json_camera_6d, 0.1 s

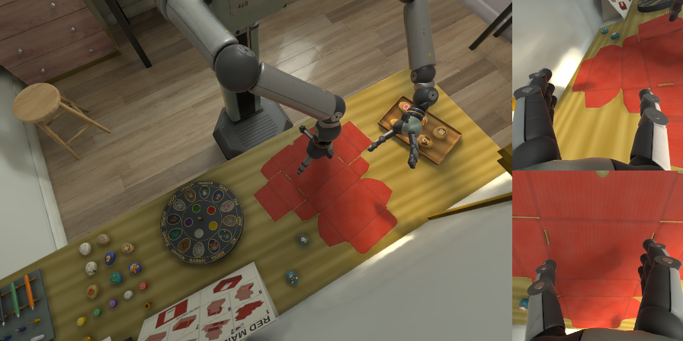R 221 -47 970, 3 33 94, 72 -67 21, 126, tips 0 -75 145, 23 74 147, 0 74 147, -23 74 147. L 486 -56 905, -48 87 7, -62 -39 68, 126, tips 0 76 145, 23 -74 147, 0 -74 147, -23 -74 147. Base. Camera 976, -4 -34 -94
{"right": {"position": [0.221, -0.047, 0.970], "rotation": [-0.697, -0.669, 0.259, 0.716, -0.666, 0.208], "gripper": 0.126, "thumb": [0.000, -0.075, 0.145], "index": [0.023, 0.074, 0.147], "middle": [0.000, 0.074, 0.147], "ring": [-0.023, 0.074, 0.147]}, "left": {"position": [0.486, -0.056, 0.905], "rotation": [-0.624, -0.290, -0.726, -0.615, -0.391, 0.685], "gripper": 0.126, "thumb": [0.000, 0.076, 0.145], "index": [0.023, -0.074, 0.147], "middle": [0.000, -0.074, 0.147], "ring": [-0.023, -0.074, 0.147]}, "base": [0.000, 0.000, 0.000]}

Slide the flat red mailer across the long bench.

{"right": {"position": [0.220, -0.023, 1.002], "rotation": [-0.717, -0.646, 0.262, 0.696, -0.686, 0.214], "gripper": 0.126, "thumb": [0.000, -0.075, 0.145], "index": [0.023, 0.074, 0.147], "middle": [0.000, 0.074, 0.147], "ring": [-0.023, 0.074, 0.147]}, "left": {"position": [0.486, -0.057, 0.905], "rotation": [-0.623, -0.290, -0.726, -0.615, -0.391, 0.684], "gripper": 0.126, "thumb": [0.000, 0.076, 0.145], "index": [0.023, -0.074, 0.147], "middle": [0.000, -0.074, 0.147], "ring": [-0.023, -0.074, 0.147]}, "base": [0.000, 0.000, 0.000]}
